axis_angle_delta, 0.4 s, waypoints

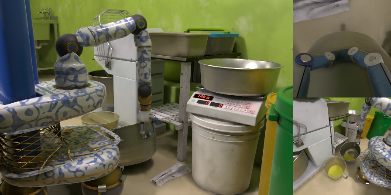R 402 -107 218, -1 -4 -100, -80 60 -2, 1, tips 0 -10 142, 8 -2 142, -7 2 146. Camera -413 -1027 769, 64 72 -26, 75 -66 1

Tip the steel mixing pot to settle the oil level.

position: -0.1 -0.6 -3.6; rotation: 0.99 -0.15 -0.08 13.4; gripper: 1.1; thumb: 0.0 1.3 -0.8; index: -2.1 -0.5 -1.4; middle: 2.7 -1.2 -2.2
